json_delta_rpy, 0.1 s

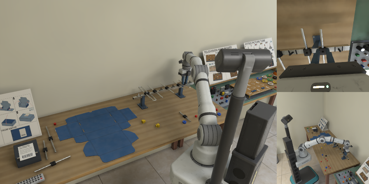R 553 -523 117, 1 0 -100, -31 -95 0, 21. Base. Camera -329 1009 1003, 58 -65 -49, -74 -68 2

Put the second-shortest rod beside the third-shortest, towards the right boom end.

{"arm": {"grip": 0.30}}
